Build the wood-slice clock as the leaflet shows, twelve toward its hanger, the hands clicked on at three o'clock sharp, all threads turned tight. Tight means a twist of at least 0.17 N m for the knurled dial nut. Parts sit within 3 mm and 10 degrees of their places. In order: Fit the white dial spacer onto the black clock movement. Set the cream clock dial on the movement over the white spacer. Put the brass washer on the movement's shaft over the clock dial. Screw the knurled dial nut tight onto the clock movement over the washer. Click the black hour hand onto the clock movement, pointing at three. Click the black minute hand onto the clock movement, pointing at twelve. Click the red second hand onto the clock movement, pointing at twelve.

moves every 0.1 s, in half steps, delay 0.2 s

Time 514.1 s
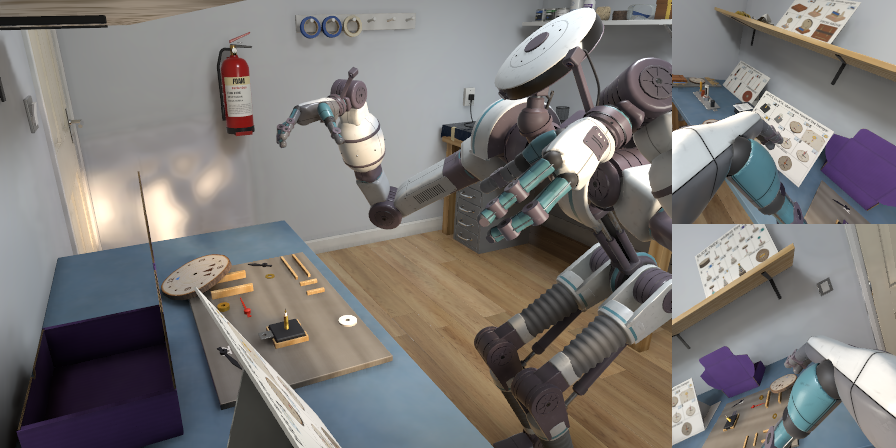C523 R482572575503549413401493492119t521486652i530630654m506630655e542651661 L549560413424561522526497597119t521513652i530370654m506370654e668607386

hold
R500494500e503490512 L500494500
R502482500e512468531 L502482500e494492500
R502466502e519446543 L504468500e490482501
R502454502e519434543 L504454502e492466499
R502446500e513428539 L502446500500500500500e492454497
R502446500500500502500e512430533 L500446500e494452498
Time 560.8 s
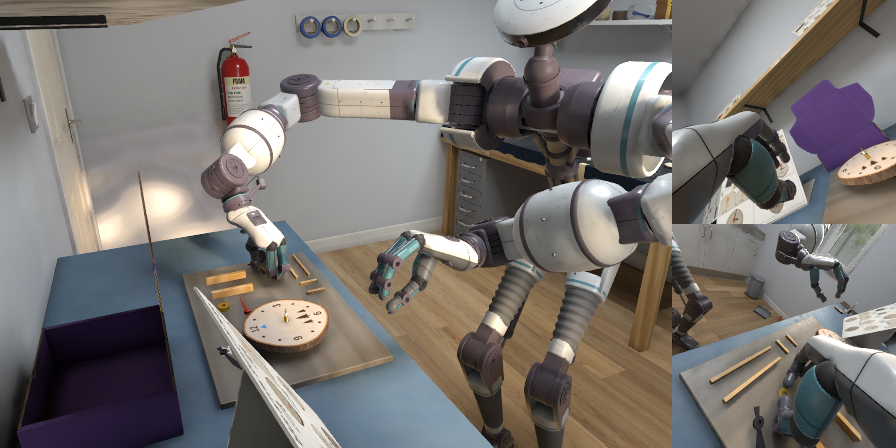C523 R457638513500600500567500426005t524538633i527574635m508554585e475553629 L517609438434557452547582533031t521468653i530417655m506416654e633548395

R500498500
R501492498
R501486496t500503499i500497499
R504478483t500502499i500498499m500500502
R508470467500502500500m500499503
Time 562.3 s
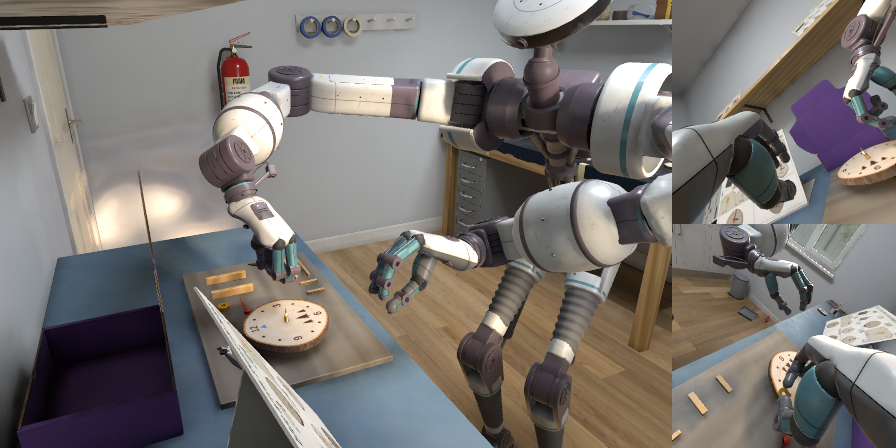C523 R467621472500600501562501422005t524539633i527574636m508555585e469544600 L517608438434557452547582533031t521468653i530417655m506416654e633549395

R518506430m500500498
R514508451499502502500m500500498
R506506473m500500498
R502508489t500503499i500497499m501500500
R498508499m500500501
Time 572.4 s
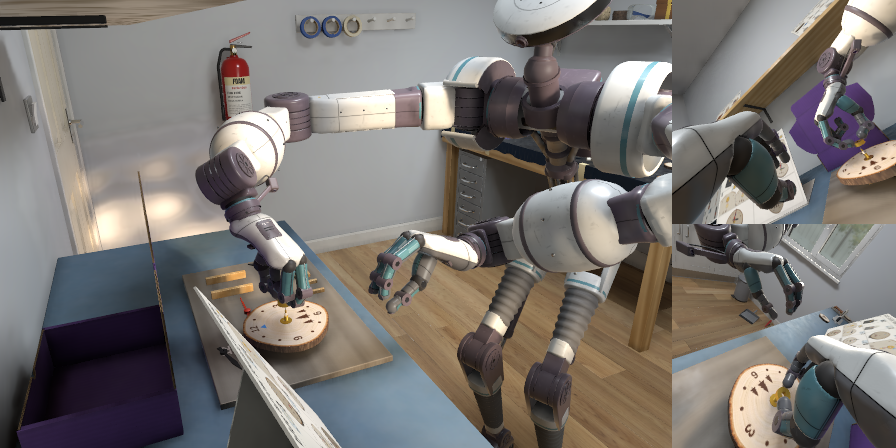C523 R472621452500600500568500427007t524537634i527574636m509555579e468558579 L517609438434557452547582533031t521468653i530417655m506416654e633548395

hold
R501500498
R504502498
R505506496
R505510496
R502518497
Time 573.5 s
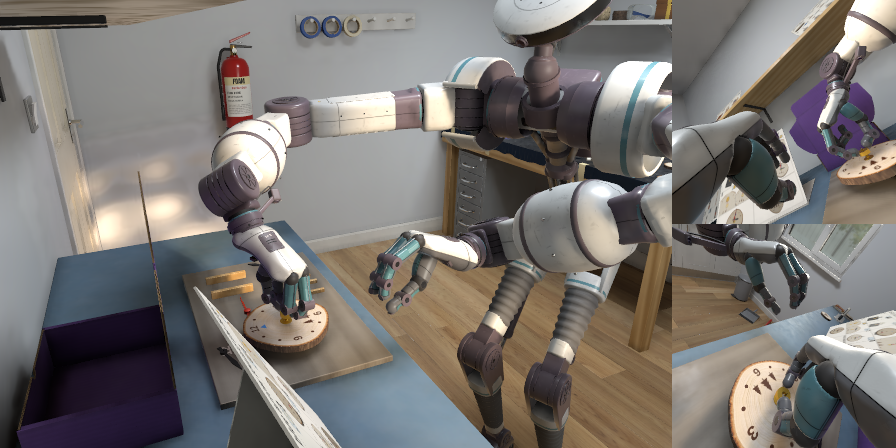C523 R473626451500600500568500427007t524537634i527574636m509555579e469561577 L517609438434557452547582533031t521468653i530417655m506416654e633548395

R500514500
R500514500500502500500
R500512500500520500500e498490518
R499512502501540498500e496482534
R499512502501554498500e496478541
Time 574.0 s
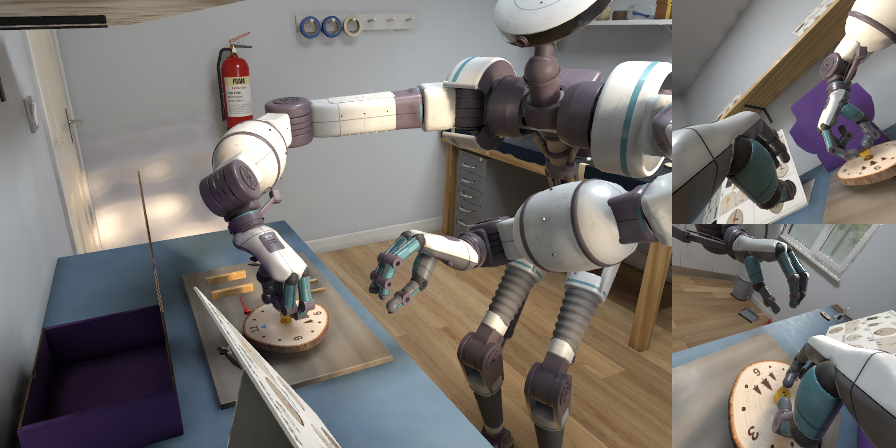C523 R473627451499600500566500425008t524536633i527574635m509555579e469561578 L517609438434557452547582533031t521468653i530417655m506416654e633548395

R501512503500562500500e497470544
R501512503497564501500e498464535
R501510503498562499500e500464529
R502510504498558499500t504509497i501492497e501470520
R503512502500556500500e500486510
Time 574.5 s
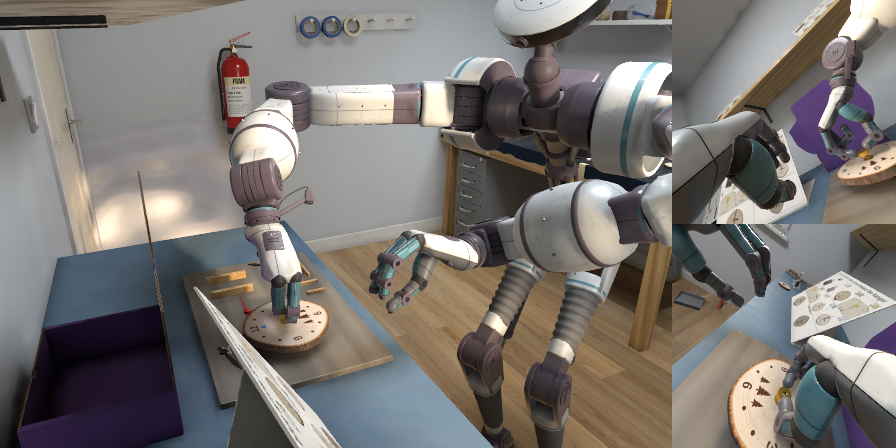C523 R472627451500600500519500402008t523537633i527574635m509555579e468553587 L517608438433557452547582533031t521468653i530417655m506416654e633549395

R503512502500558500500
R505512503500560500500
R506510502499562502500
R504508501499566502500e500504478
R504504501499574502500e502500458
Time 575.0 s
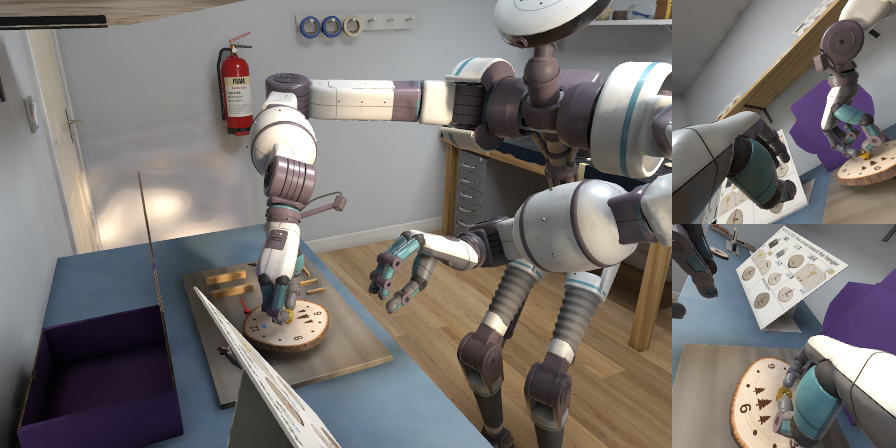C523 R472627452501600501470501404007t523537633i527575636m509555579e468548589 L517609438434557452547582533031t521468653i530417655m506416654e633549395

R506504499502584501500
R507504497502592501500e506508420
R507504497501596503500e510506406
R507504497501598503500e516506397
R507504497503598502500
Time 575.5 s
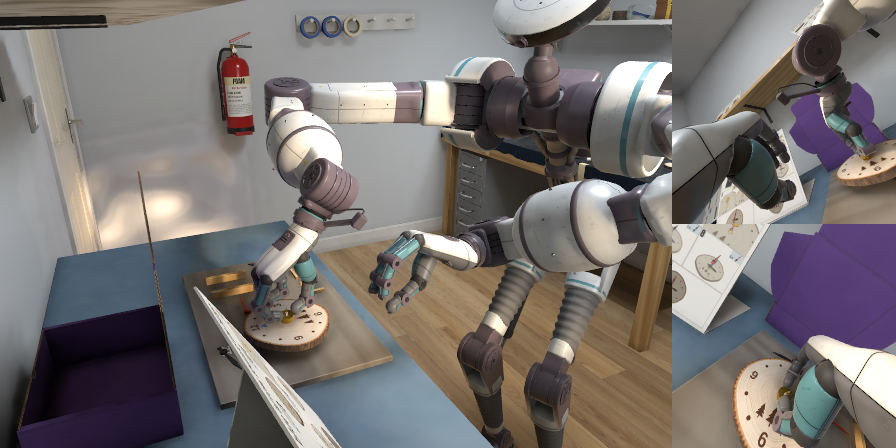C523 R472628452501600499414501449007t524538633i526575636m509555579e469550577 L517609438434557452547582533031t521468653i530417655m506416654e633548395

R506502494504582501500e521514408
R505504496504560501500t502506498i501492496e518510430
R506502499503532502500t501502499i501497499
R504502501503506502500t500499500i501500500
R502504501502488501500i500501500
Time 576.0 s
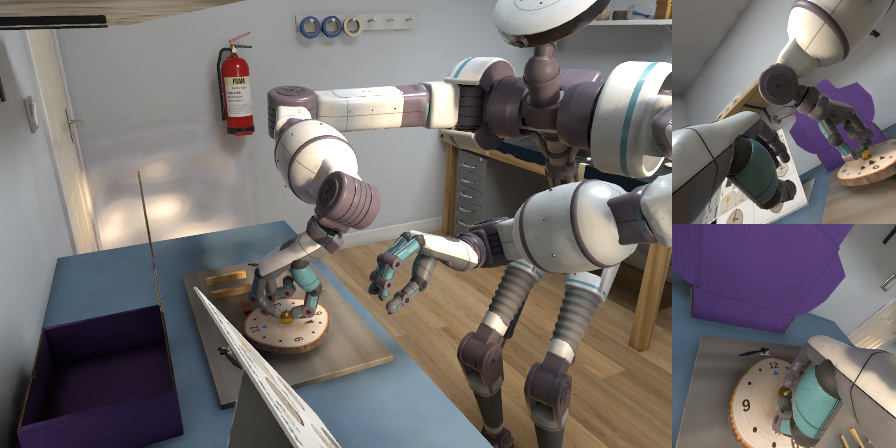C523 R473628452500600499404501528007t525538633i526576636m509555579e473553556 L517609438434557452547582533031t521468653i530417655m506416654e633549395

R503502499502472501500t499498500
R500502500500444500500t499498500i499501500
R498502499500416500500t500496500i500502500e481484581
R497500501500402500500i499503499
R499498502498398499500i500503499e485486601
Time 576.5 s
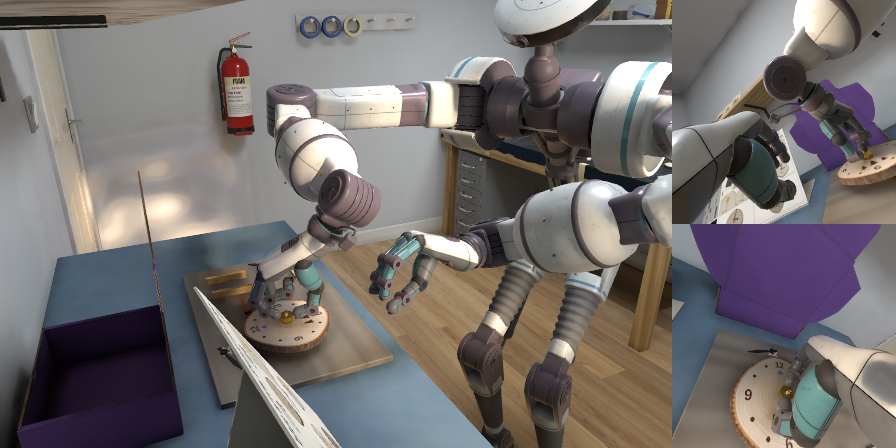C523 R473629452500600501400500498010t524536633i526578637m509555579e471552560 L518609437434557452547582533031t521468653i530417655m506416654e633548395

R499500502497400498500t500501500i500503499m500499505
R498498499497404498500i500501500m500498509e494490580
R497498498497416498500m500498509e498482557
R497496498497430498500m500500508
R498498499498438496500
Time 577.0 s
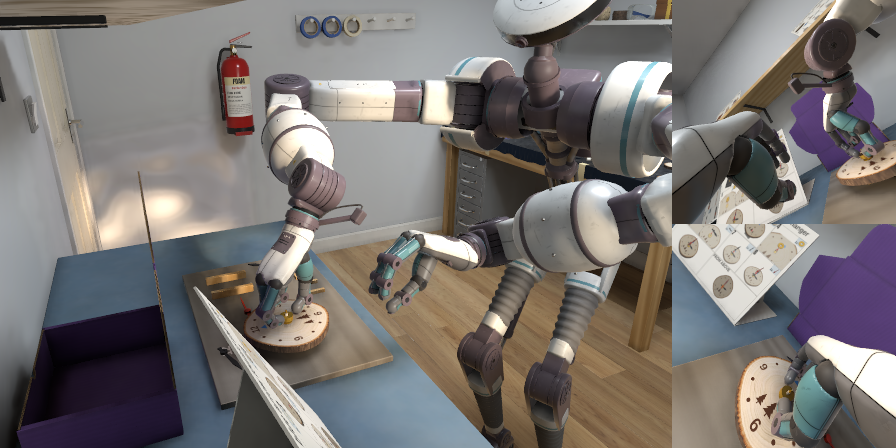C523 R472629452499600502441500419012t524535633i526582636m509553586e468548583 L517609438434557452547582533031t521468653i530417655m506416654e633548395

R496500499498440496500m499501503
R497498498498442496500e500500507
R498498496498446499500m500500501
R499498494498446499500m500500501
R501500496499442497500e498568492
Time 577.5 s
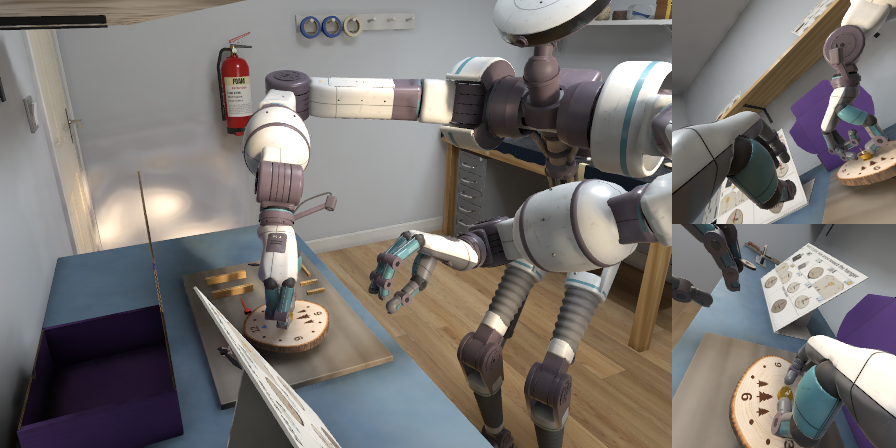C523 R472628451499600500496500400012t524535633i526582636m508554592e468547588 L517609438434557452547582533031t521468653i530417655m506416654e633548395

R499500497501438498500e501590481
R500502500501436498500
R500500500501430498500
R502500497503420499500
R502500497503412499500e512520407
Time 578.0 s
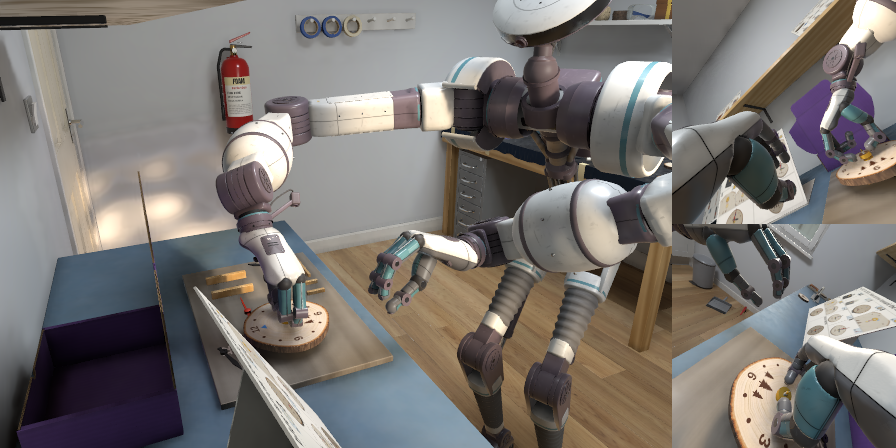C523 R472628451499600499551500414012t524535633i526582636m508554593e468562584 L517609438434557452547582533031t521468653i530417655m506416654e633548395

R502500497503404499500
R502500497503400499500e523500383
R504500498504398501500
R503496499505398503500e534484385
R504498501505398503500
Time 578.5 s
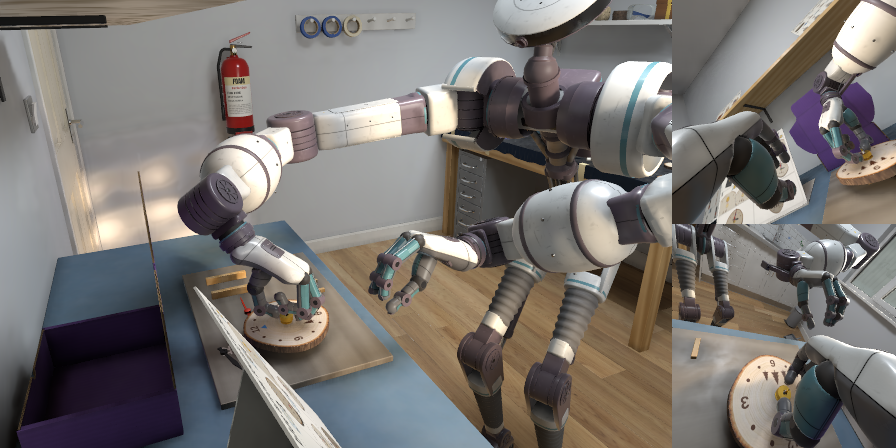C523 R473629451500600498597499475012t524535633i526582636m508554593e472567561 L517609438434557452547582533031t521468653i530417655m506416654e633548395

R504498501506406502500e535474408
R502500501506426502500e528458434
R500496500505450503500t500502500i501496499e519454455
R499496502502474504500t500504500i501494499
R499498502502490504500
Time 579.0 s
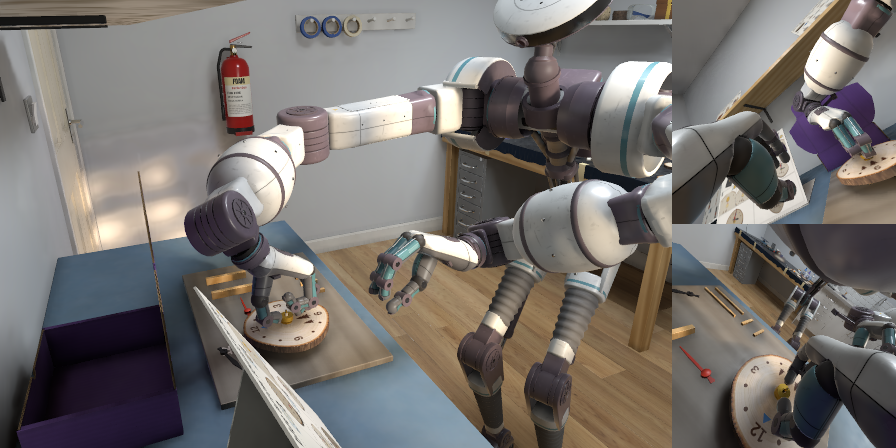C523 R474629451501600499579500562012t524535633i526582636m508554593e480561538 L517609438434557452547582533031t521468653i530417655m506416654e633548395

Rt500503500i500495500
Rt500498500i499500500
Rt500501499i500497499m500500499
Rm500500497
Rt500502499i501496498m500500496
R500502500500508500500t500502500i501496499m500500496
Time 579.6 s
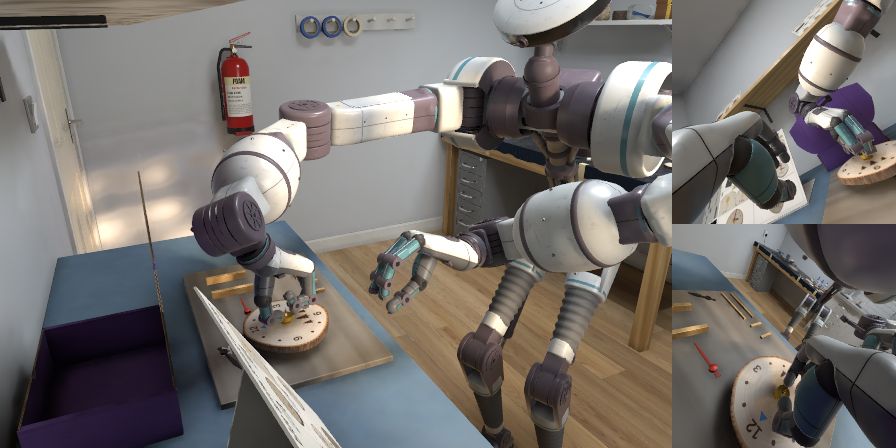C523 R474628451500600500574500568007t524538633i526577635m508554593e481558535 L517609438434557452547582533031t521468653i530417655m506416654e633548395

R498502499500528500500m500500497
R498502499498552499500t500503499i500496499m500500498e484508528
R497502498498576499500t501504498i500495498m500500498
R497502498498594499500t501505498m500501497e468510580
R497502501498600499500t501506498i501494498
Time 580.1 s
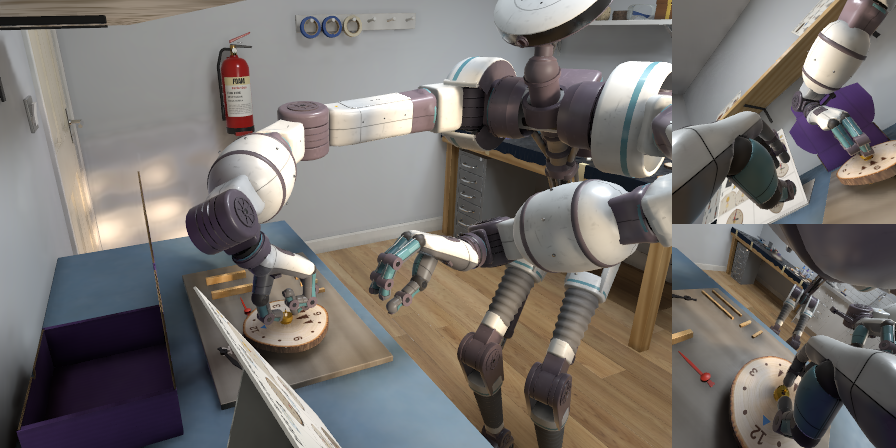C523 R474628451499600500586501551007t524538633i527576635m508554587e479559538 L517609438434557452547582533031t521468653i530417655m506416654e633548395

R496502502497602498500t502507498m500500497e464504614
R496502502495602497500t502508498i501494498m500500497
R498502503495600497500e474492617
R499502504497596498500t502509497i501493497m500501498
R501502503496590499500e488472593
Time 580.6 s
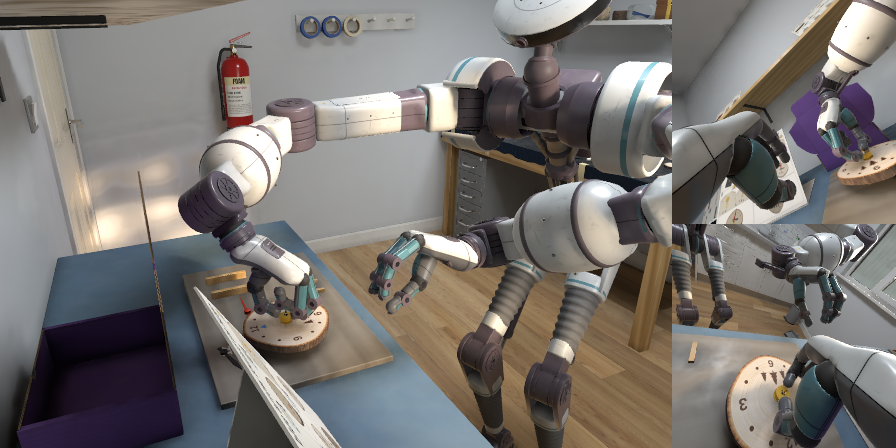C523 R473628450499600501593502462007t523537633i527575635m508555583e471560563 L517609438433557452547582533031t521468653i530417655m506416654e633548395

R503502502496578499500t503510496m500500498
R505502503496568499500e497462558
R503502502496564499500
R503504502496560499500e502452530
R506502502497554501500
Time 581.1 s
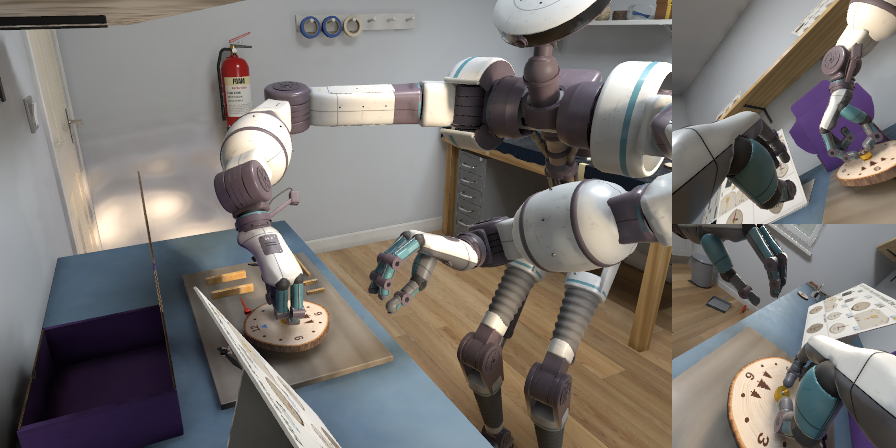C523 R472628451499600501538502408007t522538633i527575635m508555580e468551583 L517609438434557452547582533031t521468653i530417655m506416654e633548395

R507502500498552499500
R507504500500554500500t504510496m500501499e502480504 Le501500498
R506504502500556500500
R507504500499556502500
R507504500499556502500
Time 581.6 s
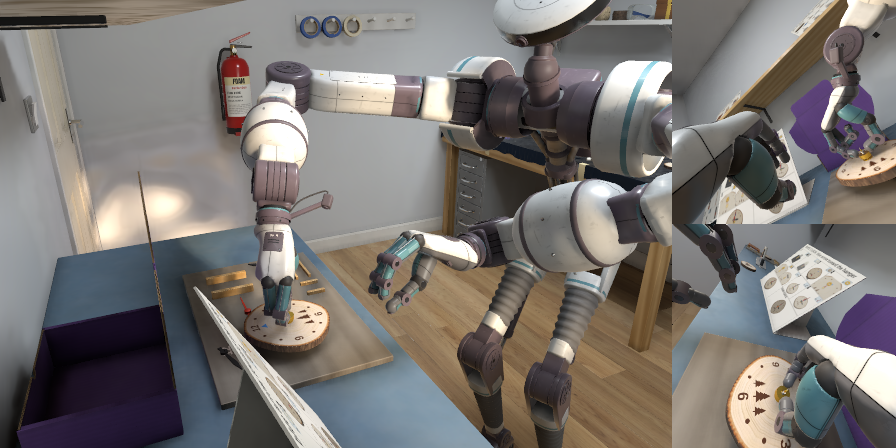C523 R471628452500600501486501401007t522538633i527575635m508555579e469541587 L517609438434557452547582533031t521468653i530417655m506416654e633548395

R507504500499564502500e502498472
R506504499502576501500
R507504497502584501500t505509496e505502431
R507504497502592501500
R507504497502598501500e514500401
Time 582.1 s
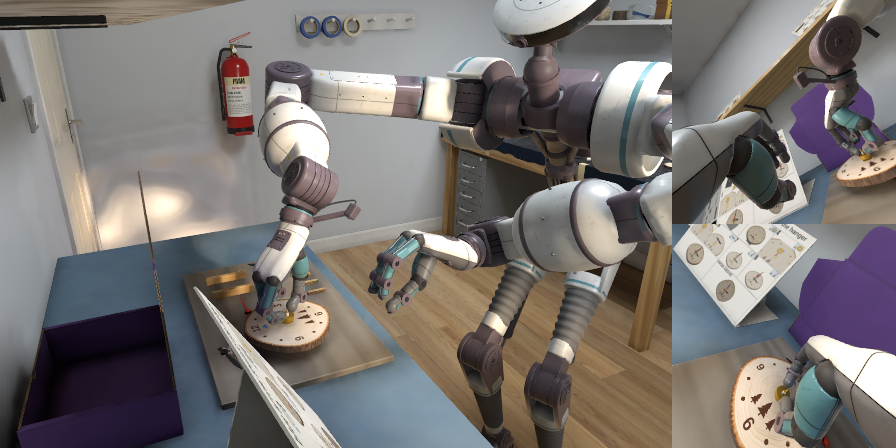C523 R472628452501600500432500426007t522538633i527575635m508556579e469541582 L517608438434557452547582533031t521468653i530417655m506416654e633548395

R507504497503600502500
R506504494503594502500e522510396
R506504494503576502500e520514417
R503504495503552502500t503506498i501495499e516512441
R502506494504524501500t501502500i500499500
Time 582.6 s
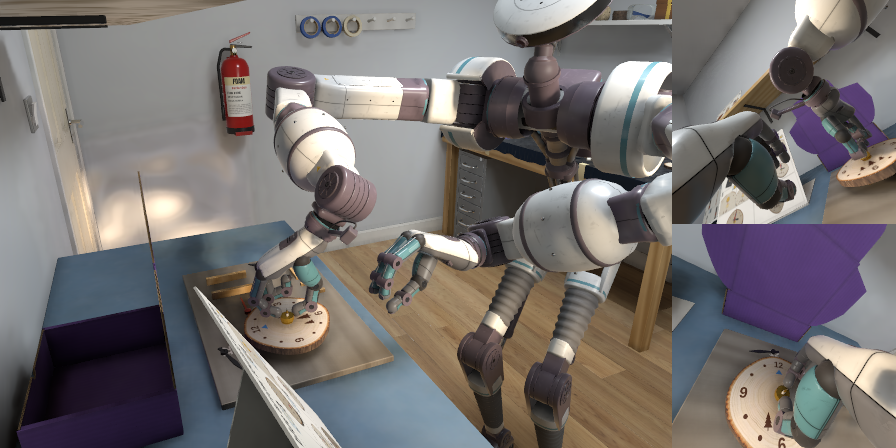C523 R472628453501600498400501506007t523538633i527575635m508556579e472543560 L518608438434557452547582533031t521468653i530417655m506416654e633548395

R502506494503500499500t500499500i500501500
R502506497503484499500
R501504498502464501500t500498500i500501500
R499502497500434500500t500498500e486482556
R498502499500410500500t500496500i500503500
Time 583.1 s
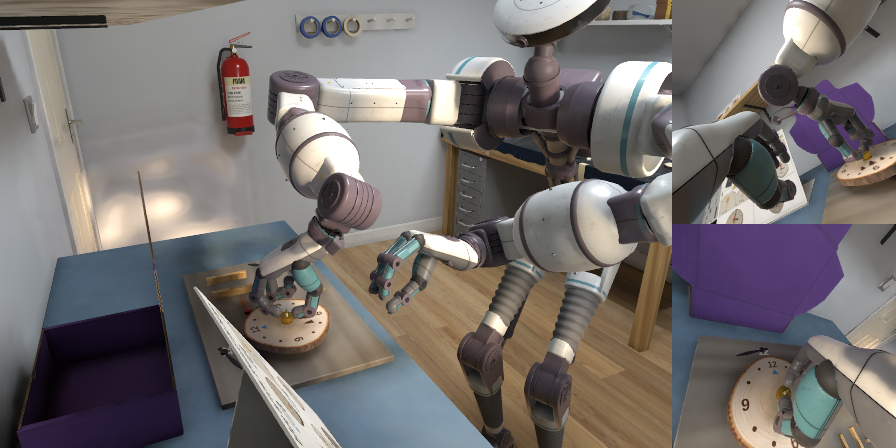C523 R473628452500600500403500524009t523537633i526577635m508556579e474544554 L517609438434557452547582533031t521468653i530417655m506416654e633548395

R500500500500400500500t500497500e481490600
R499500502498400499500t500499500
R498498499497404498500i499502500m500499506e489500591 Le500500500
R497502501497410498500t501501500m500498509
R497498498497422498500i500501500m500498509e497484551
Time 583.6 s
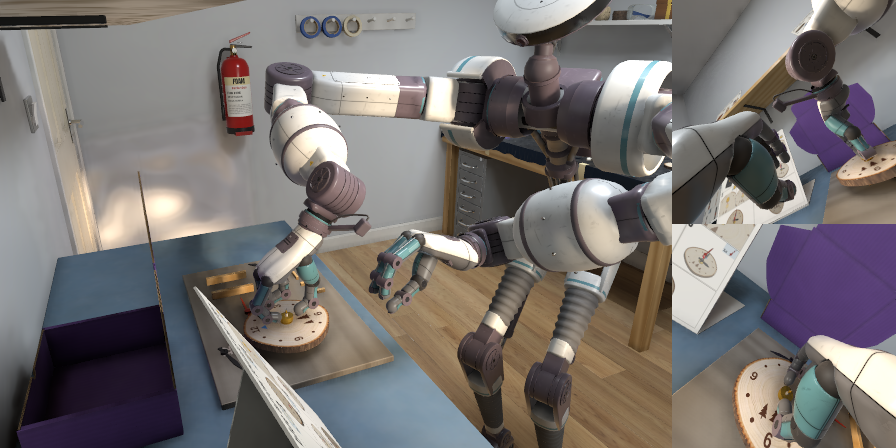C523 R472628452499600502415500448014t523534633i526580635m508556579e470541574 L517608438433557452547582533031t521468653i530417655m506416654e633548395

R498498499498434496500m500500507
R499496497498442496500m500500505e501488520 Le501500498
R498500499499444497500
R497500498498446499500m500500502
R498496496497448498500
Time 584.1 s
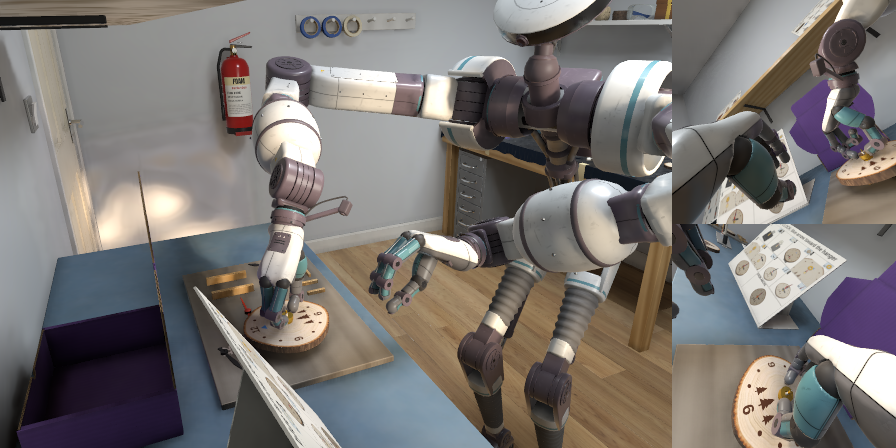C523 R472629452499600501464501407013t524535633i526581635m508554590e469538585 L517609438434557452547582533031t521468653i530417655m506416654e633548395

R498498499499448497500e498522496 Le500500500
R498500499499446497500
R501500496499444497500
R501504498501442498500e498550474
R499500497501438498500
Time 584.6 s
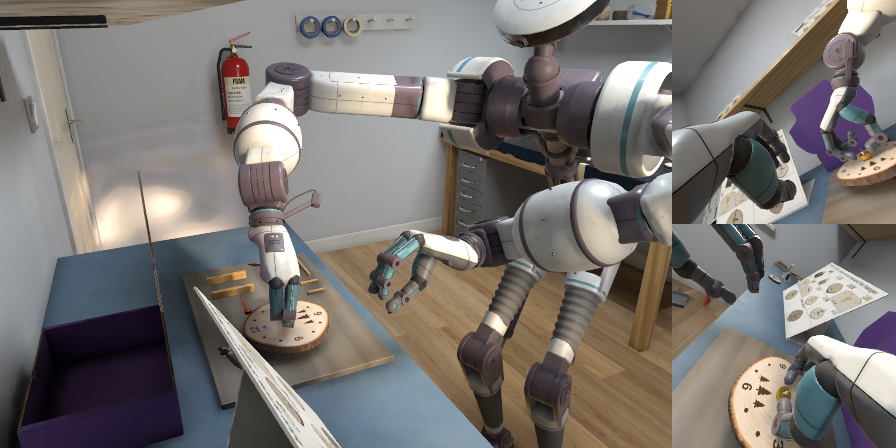C523 R472628451499600500520500402013t524535633i526581635m508554593e468544586 L517608438434557452547582533031t521468653i530417655m506416654e633548395

R502500497501428498500e504542445
R504500498503416499500
R502500497503408499500e514528401
R502500497503402499500
R504500498503398499500e528508384
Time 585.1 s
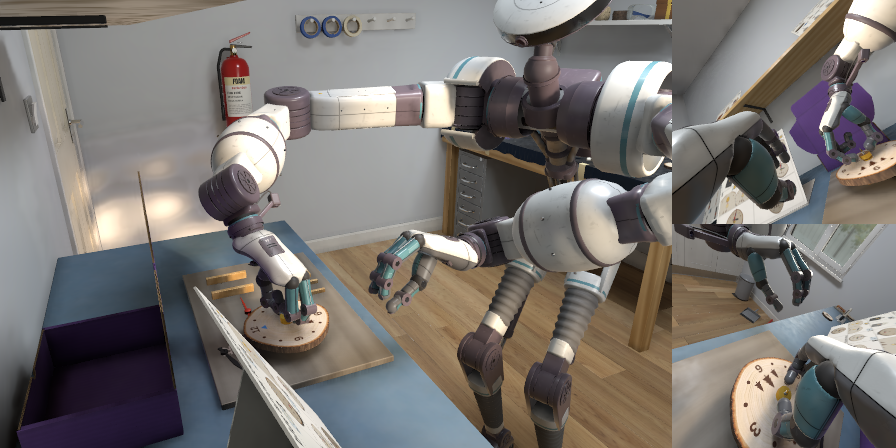C523 R472628451499600499575500434013t524535633i526581635m508554593e469556574 L517609438434557452547582533031t521468653i530417655m506416654e633548395

R506500499504398501500
R506498499505398503500e538494390
R506498499505398503500
R503498499506414502500e535486423
R503498499506438502500t500501500i500499500
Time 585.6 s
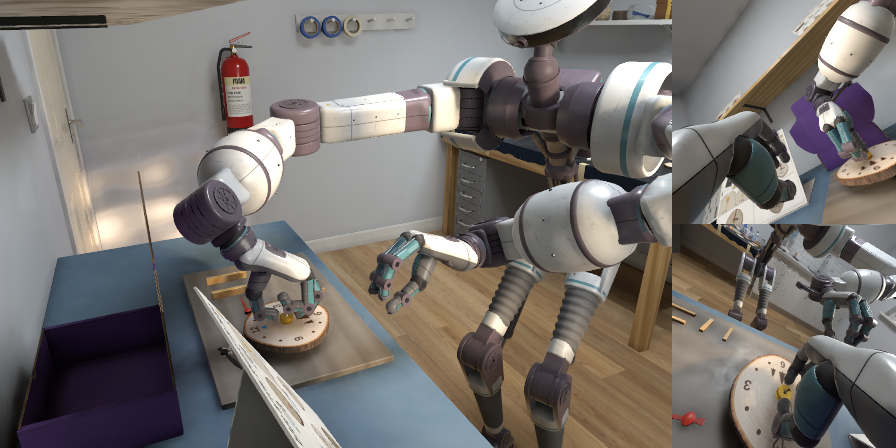C523 R473629451500600498597500522013t524535633i526581635m508554593e476559546 L517609438434557452547582533031t521468653i530417655m506416654e633548395

R502498501503464502500t500504500i500495500
R502500501503484502500t500505500
R499500502503494502500i500495500
Ri501495500
R500500500t500499499i500498499
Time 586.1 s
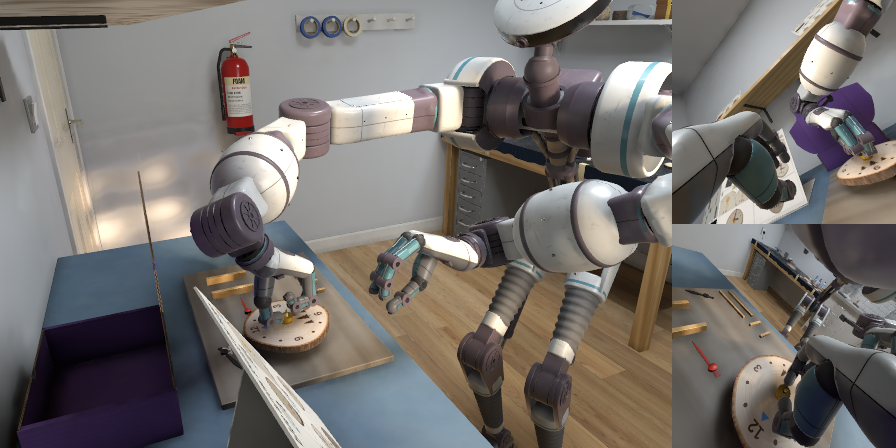C523 R474629451500600499574500567007t524538633i526578636m508554593e481557535 L517609438434557452547582533031t521468653i530417655m506416654e633548395

Rt501500499i501497498m500500497
R498500499500502500500t501503499i501495498m500500496
R498500499500518500500
R498500499500538500500t500503499m500500497e490502522
R497502501498564499500t500504498m500500497
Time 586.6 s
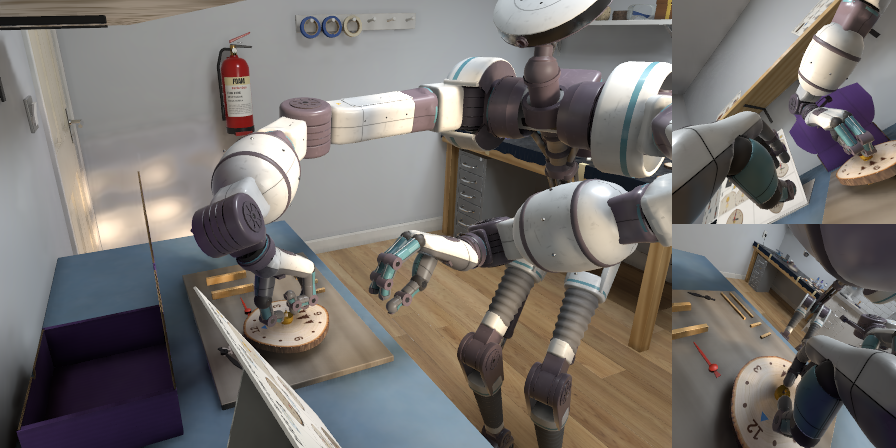C523 R474628451500600500574500567006t524538633i527576635m508554590e481557534 L517609438434557452547582533031t521468653i530417655m506416654e633548395

R496502499498588499500i501495498m500500497e469508571
R496502499498600499500t501505498i501494498m500500497
R496502499498602499500e464504606
R496502502497602498500t502507497i501494497m500501497
R496502502497600498500e472492616
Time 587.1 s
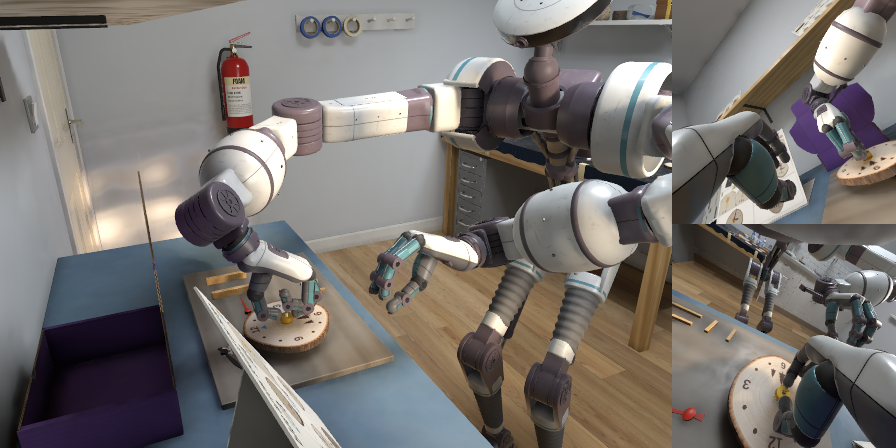C523 R473628450499600501600501509006t523538633i527575635m508554585e475558548 L517609438434557452547582533031t521468653i530417655m506416654e633548395

R498502503495598497500t502508497i501493497m500501497
R498502503494594498500e484472605
R501500503496584499500t502509497i501492497m500500497
R502500504497574498500
R503502502497566498500e500450543
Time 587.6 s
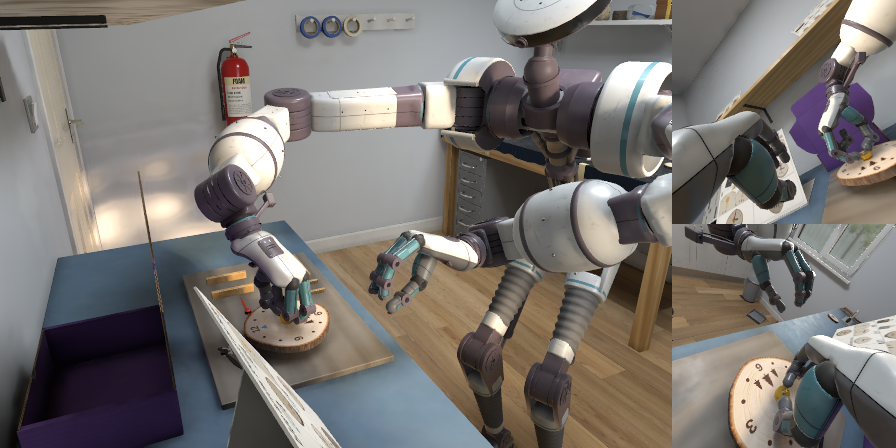C523 R472628451499600501567502426007t524537633i527575635m509556581e469554575 L517609438434557452547582533031t521468653i530417655m506416654e633548395

R503502502496560499500
R503502502497556501500
R505502503497552501500
R506502502498550499500e504468505
R506504502500552500500e499502504
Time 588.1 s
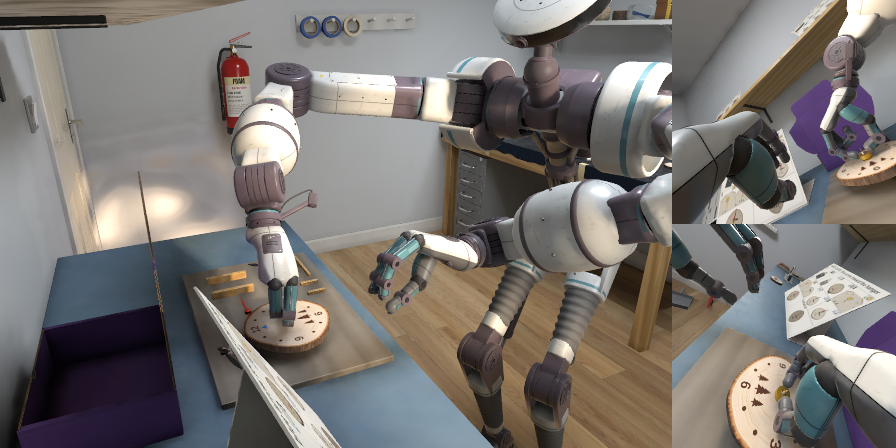C523 R472628451500600501512501401007t523538633i527575636m509555579e469541585 L517609438434557452547582533031t521468653i530417655m506416654e633548395

R506504502500554500500
R506504502500558500500
R507502500501562503500
R507502500501570503500
R507504500499578502500e502506451
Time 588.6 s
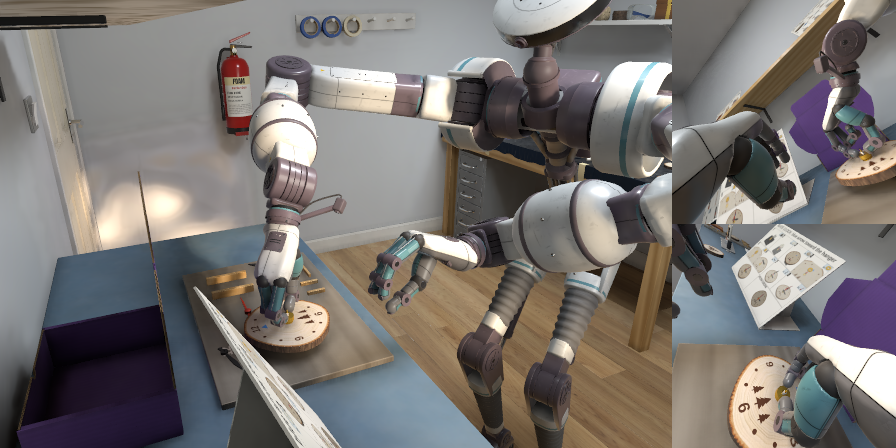C523 R471628452501600500462501407007t523538633i527575636m509555579e469538586 L517609438434557452547582533031t521468653i530417655m506416654e633548395

R507504500500588500500
R507504497502596501500e511500409
R507504497503600502500
R508502496503600502500e520508395
R505504496503588502500e521508408
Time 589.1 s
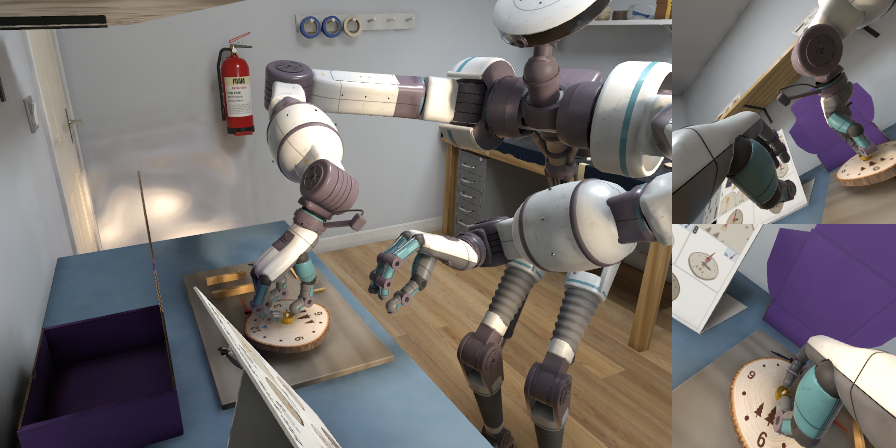C523 R472628453501600499408501460007t523538633i527575636m509555579e470540572 L517609438434557452547582533031t521468653i530417655m506416654e633548395

R506504494503566502500t504509496i501492496m500500499
R503504495504540501500t502504498i500496498
Rt499500500i500500501m500500501
R501504496502494501500t500499500i501501500m500500501
R501504496500478500500i500501500e497494512
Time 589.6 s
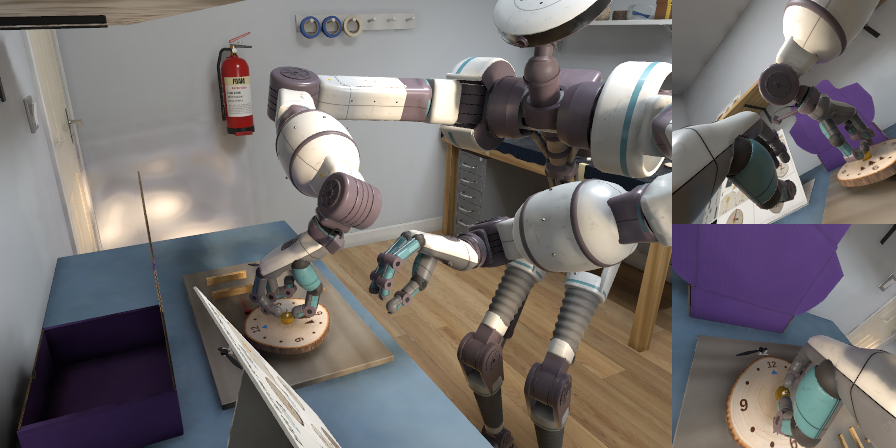C523 R473628453500600499404500528007t523538633i527575635m509555579e474542553 L517609438434557452547582533031t521468653i530417655m506416654e633548395

R501502498500452500500t500498500i500501499
R500500500500422500500t500497500i500501500e482486573
R499500502500402500500t500496500i500504500e481486593
R499498502498396499500e482490601
R499500502498400499500t501500500i499503500m500499506
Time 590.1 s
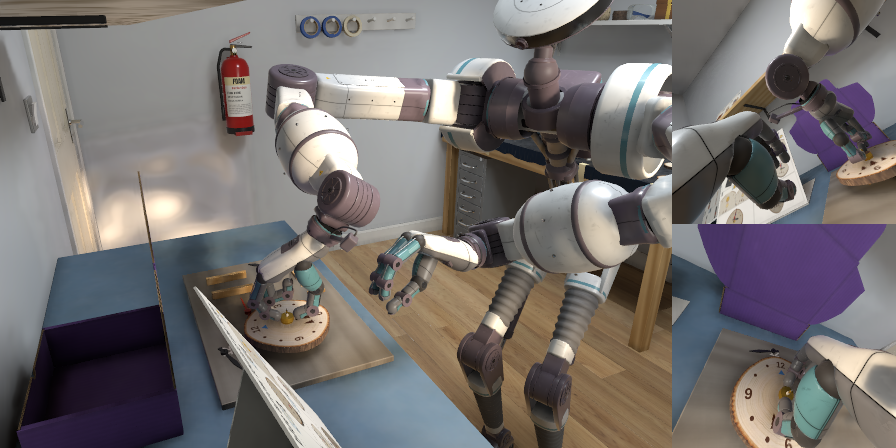C523 R473629452500600500400500503009t523537633i527577636m509555580e472541561 L517609437434557452547582533031t521468653i530417655m506416654e633548395

R498500499497406498500m500500507e489504584
R498500499497416498500m500500507e496490563 Le500502500
R498498499497428498500m500500507e500482539
R498498499498438496500m500499506
R497498498498442496500
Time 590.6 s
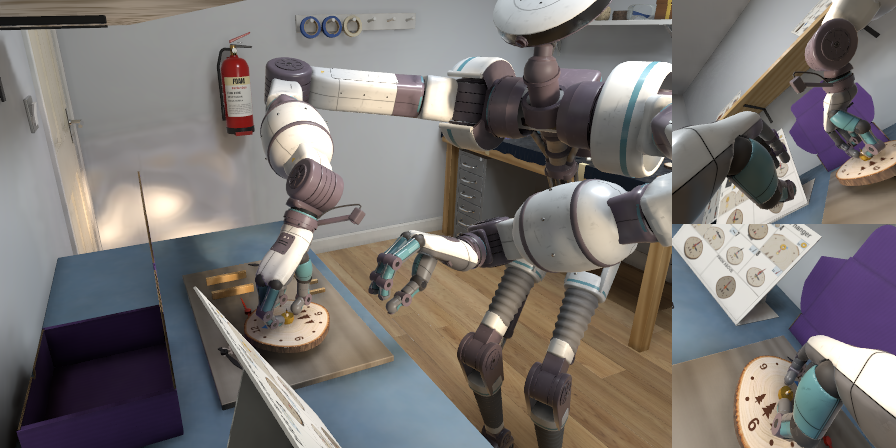C523 R472629452499600502437501422013t524534633i526581636m509555586e469538582 L517609438434557452547582533031t521468653i530417655m506416654e633548395

R497502501498446499500m500500502e500502510 Le500502500
R498500499498450499500
R499498497499452497500e499516502
R499498497499452497500
R499498497499448497500e495546497
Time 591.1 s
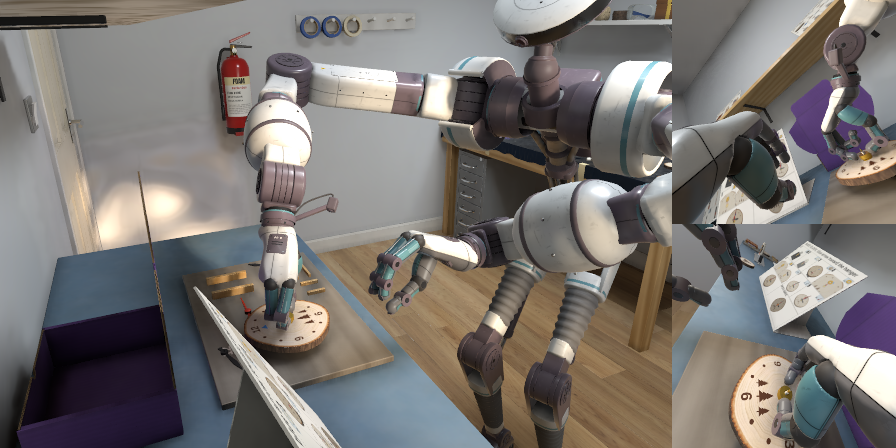C523 R472629452498600501489501401013t524535633i526581636m509554592e469537585 L517609438434557452547582533031t521468653i530417655m506416654e633548395

R498502499499444497500
R499500497501440498500
R502500497501434498500e501546460
R504500498501424498500
R502500497503414499500e510534420
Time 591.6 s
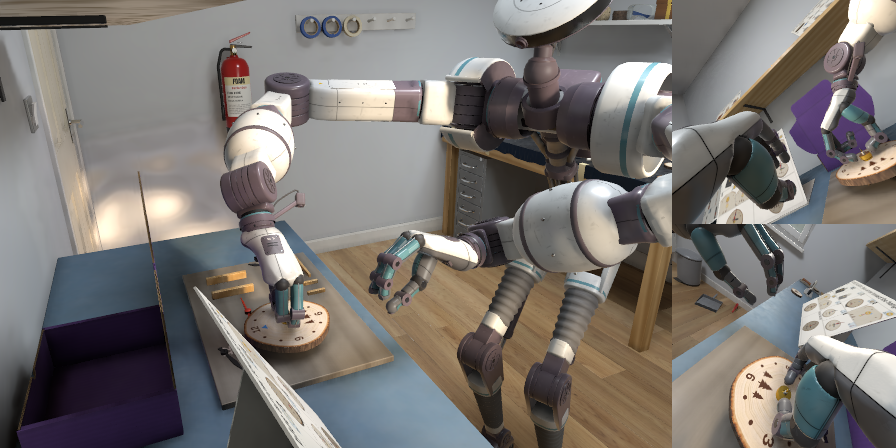C523 R472629451499600500543500410013t524535633i526581636m509554593e468549583 L517609438434557452547582533031t521468653i530417655m506416654e633548395

R502502497503406499500
R502500497503400499500e523518388
R506502499504398501500
R504498498503398502500e535498384
R504498501505398503500
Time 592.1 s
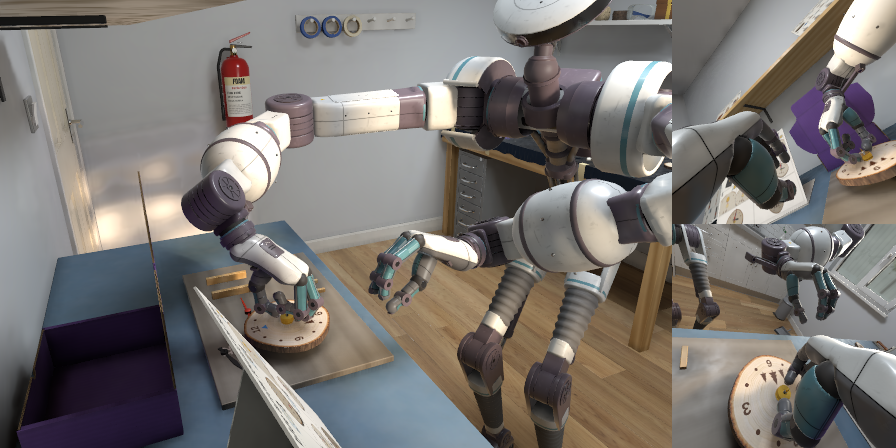C523 R473629451500600498596500471013t524535633i526581636m509554593e471558562 L517609438434557452547582533031t521468653i530417655m506416654e633548395

R504498501505400503500e539486403
R503500499506416502500
R500498500505438503500t500501500i500498500
R501500503505464503500t501505500i501494500
R501500503503486502500
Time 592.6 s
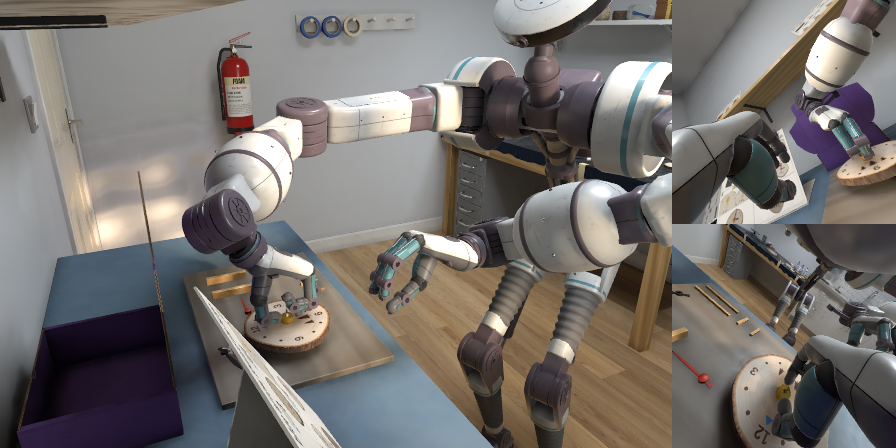C523 R474629451501600498582500557013t524535633i526581636m509554593e480557537 L517609438434557452547582533031t521468653i530417655m506416654e633548395

Ri501494500
Rt500498500i500498499
R498500499t500501498i500496497m500500498
Rm500500496
Rt500503499i501495499
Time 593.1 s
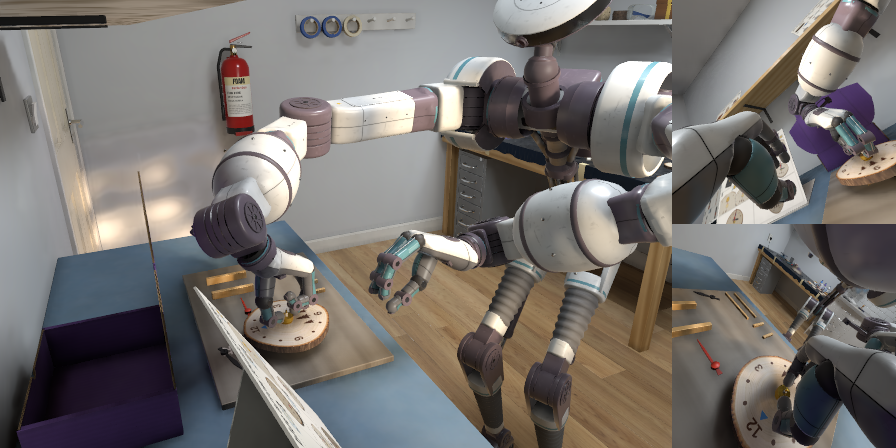C523 R474629451501600500571500570007t524538634i527577637m509554593e481557534 L517609438434557452547582533031t521468653i530417655m506416654e633548395

Rm500500496
R500500500500502500500t500504499i501495499m500500497
R498502499500518500500i501495498m500500497e497494505
R497502498500540500500t501506498i501493497m500500497
R497502498500568500500t501506498m500500497
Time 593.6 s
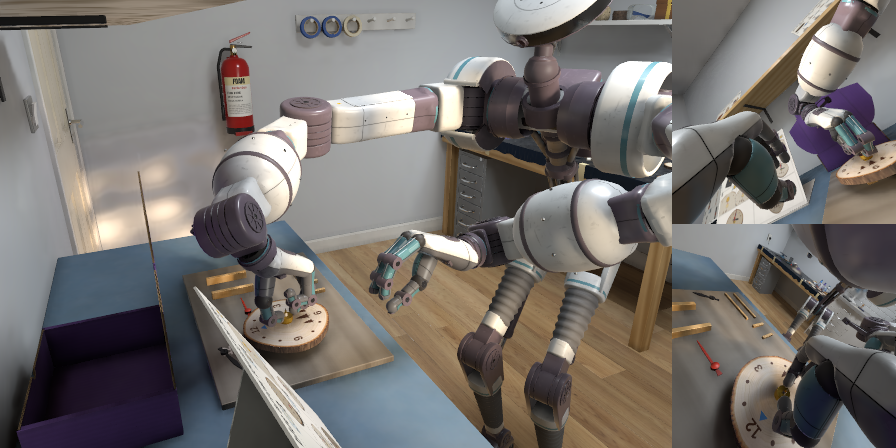C523 R474628451500600500572500570007t524537633i527575636m509554588e481557534 L517609438434557452547582533031t521468653i530417655m506416654e633548395

R496502499498590499500t501507498i501492497m500501497e468514572
R496502499498600499500m500501497
R494502501498602499500t502508497e464502604
R496502502497602498500t502509496i501492496m500500498
R496502502497602498500e471492618
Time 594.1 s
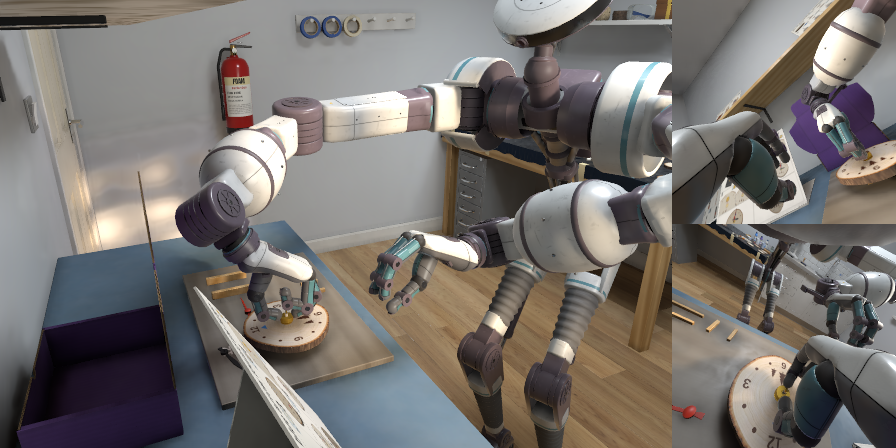C523 R473628450499600501599501511007t523538633i527574636m509555582e475558547 L517609438434557452547582533031t521468653i530417655m506416654e633548395

R498502503495600497500m500500498
R498502503494596498500e483472607
R499502504496584499500
R502502504496572499500e496456560
R503502502496566499500
